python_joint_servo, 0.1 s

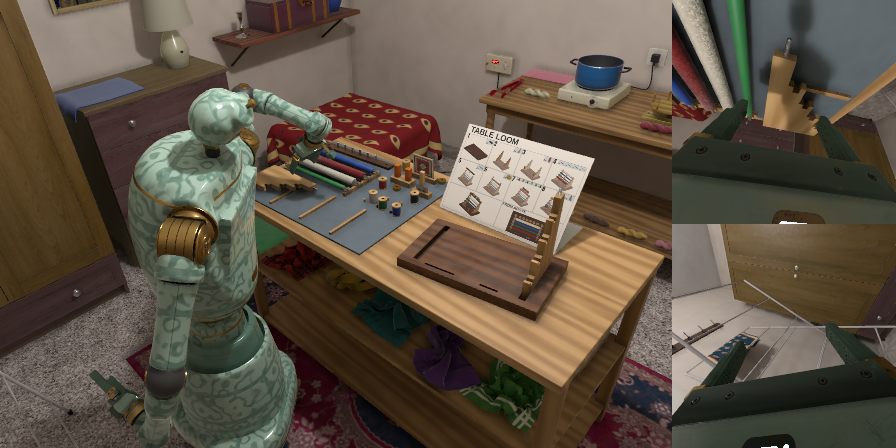R joints 4 35 -111 50 -79 104 -146, -229 -271 668, -80 45 40, -14 51 -85, 110. L joints 74 109 -75 130 129 -131 -148, 227 528 901, -39 31 -87, -62 -79 0, 97. Torso joints 229. Base. Camera 581 -1120 1767, -12 82 -56, 99 10 -7
right.servo_j([0.073, 0.614, -1.930, 0.873, -1.381, 1.819, -2.544])
right.gripper.move(0.110)
left.servo_j([1.297, 1.896, -1.302, 2.276, 2.249, -2.281, -2.575])
left.gripper.move(0.097)
torso.move(0.229)
base.move(0.000, 0.000, 0.000)

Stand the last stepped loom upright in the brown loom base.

left.servo_j([1.279, 1.931, -1.410, 2.283, 2.119, -2.234, -2.632])
